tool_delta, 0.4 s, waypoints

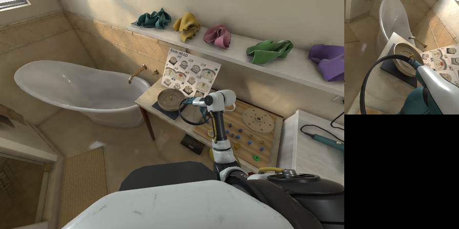R 145 576 407, 0 100 -1, -72 0 70, 96, tips 19 -21 119, 27 143 97, 4 150 105, -18 148 94, -38 124 85. Base. Head -6 56. Camera 1548, 0 83 56, 100 0 0

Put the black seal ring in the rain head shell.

R503503498500500500500t501491495i500499501m499508490r500500500l500501499 B500500500
